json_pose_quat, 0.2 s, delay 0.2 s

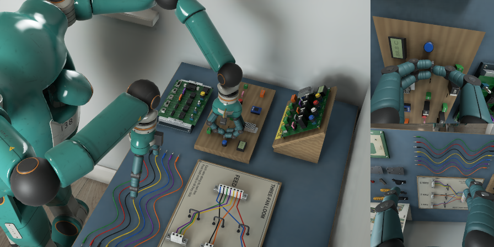R 401 -179 261, 0 0 -100, 0 100 0, 126, tips 0 -75 146, 12 74 147, -12 74 147. L 540 248 26, 3 0 -100, -100 2 -3, 1, tips 0 9 130, 12 -9 131, -12 -9 131. Base. Camera 691 -1154 1357, -14 72 -68, 97 24 5
{"right": {"position": [0.401, -0.179, 0.261], "rotation": [0.000, 0.000, -1.000, -0.001], "gripper": 0.126, "thumb": [0.000, -0.075, 0.146], "index": [0.012, 0.074, 0.147], "middle": [-0.012, 0.074, 0.147]}, "left": {"position": [0.540, 0.248, 0.026], "rotation": [0.009, -0.699, 0.715, -0.011], "gripper": 0.001, "thumb": [0.000, 0.009, 0.130], "index": [0.012, -0.009, 0.131], "middle": [-0.012, -0.009, 0.131]}, "base": [0.000, 0.000, 0.000]}

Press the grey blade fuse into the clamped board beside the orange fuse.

{"left": {"gripper": 0.000, "thumb": [0.000, 0.006, 0.127], "index": [0.012, -0.007, 0.129], "middle": [-0.012, -0.007, 0.129]}}
